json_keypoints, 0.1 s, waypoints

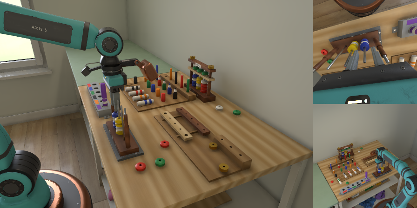R 423 -136 882, 0 0 -100, 19 98 0, 38. Base. Camera 135 -838 1258, 49 74 -45, 83 -56 -1
{"arm": {"points": [423.4, -135.9, 1002.1, 417.8, -164.8, 882.2, 428.8, -108.0, 882.0]}, "base": [0.0, 0.0, 0.000]}

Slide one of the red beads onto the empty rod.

{"arm": {"points": [424.3, -138.2, 1052.2, 418.6, -166.3, 932.2, 429.2, -109.5, 932.2]}, "base": [0.0, -0.8, 0.000]}
